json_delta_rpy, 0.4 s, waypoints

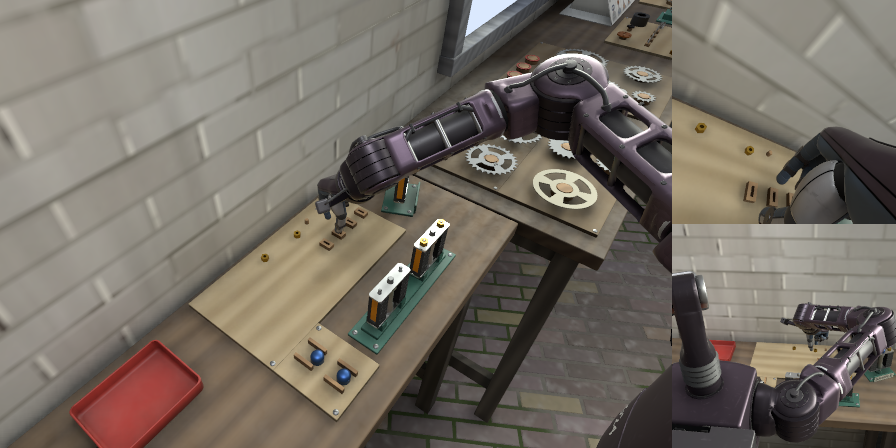R 584 -180 972, -1 0 -100, 92 -40 -1, 14, tips 13 20 105, 13 58 106, 5 37 63, -8 34 56, -18 33 50. Base. Camera 223 276 1536, 44 -56 -70, -79 -62 1

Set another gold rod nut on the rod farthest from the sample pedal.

{"arm": {"position": {"x": 93.5, "y": 76.6, "z": -58.6}, "rotation": {"roll": 0.1, "pitch": -0.3, "yaw": -11.5}, "thumb": {"thumb_x": 0.1, "thumb_y": -0.1, "thumb_z": 0.0}, "index": {"index_x": -0.1, "index_y": 0.1, "index_z": 0.0}, "middle": {"middle_x": -0.8, "middle_y": 0.4, "middle_z": -0.5}, "little": {"little_x": 0.1, "little_y": 0.0, "little_z": 0.1}}}
